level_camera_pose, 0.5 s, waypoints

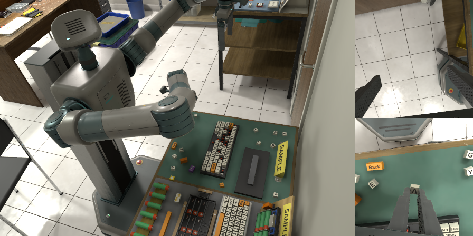R -63 910 853, 9 99 -6, 58 0 81, 15. L 143 704 1206, 0 100 0, -38 0 -93, 128. Base. Camera 972, -9 70 71, 99 13 0
R484728463509599494558500581015 L536676552500600500462500407128 B500500500

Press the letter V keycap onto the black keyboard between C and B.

R511726451509599496542500591012
